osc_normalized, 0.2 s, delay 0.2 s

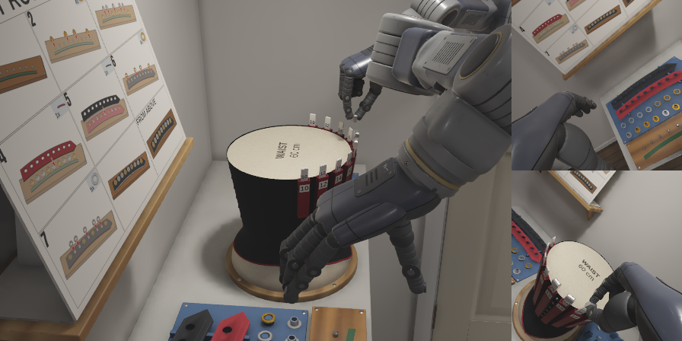R 426 -189 301, 19 9 -98, 93 29 21, 0, tips 16 37 124, 17 55 126, 7 45 63, -10 43 56, -22 41 51. L 430 393 363, 0 0 -100, -100 0 0, 96, tips 15 12 123, 21 -106 124, 4 -106 125, -13 -107 122, -28 -104 102. Base. Camera 445 861 728, 14 -87 -46, -99 -14 -5

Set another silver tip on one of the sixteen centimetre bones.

[0.003, -0.001, -0.034, 0.001, -0.031, -0.034, 1.00, 0.006, 0.005, -0.003, 0.000, 0.000, 0.000, 0.000, 0.000, 0.000, 0.000, 0.000, 0.000, 0.000, 0.000, 0.000, 0.000, 0.000, 0.000, 0.000, 0.000, 0.000, -1.00, 0.000, 0.000, 0.000, 0.000, 0.000, 0.000, 0.000, 0.000, 0.000, 0.000, 0.000, 0.000, 0.000, 0.000, 0.000, 0.000, 0.000, 0.000]
